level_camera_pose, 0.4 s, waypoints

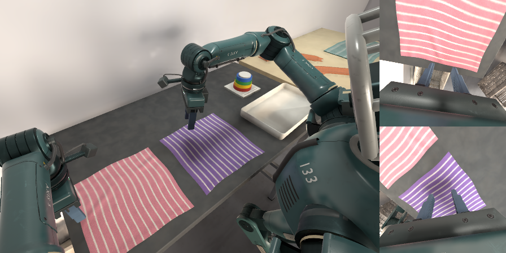R -1 422 489, -8 100 -2, -19 0 98, 42. L -269 459 217, 1 100 0, 61 -1 -80, 42. Base. Camera 540, 0 68 74, 100 0 0
R500606372492600498481500598042 L433615304501600500561499420042 B500500500

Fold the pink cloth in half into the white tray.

R480608343500600500441500581042 L433615304501600500560499420042
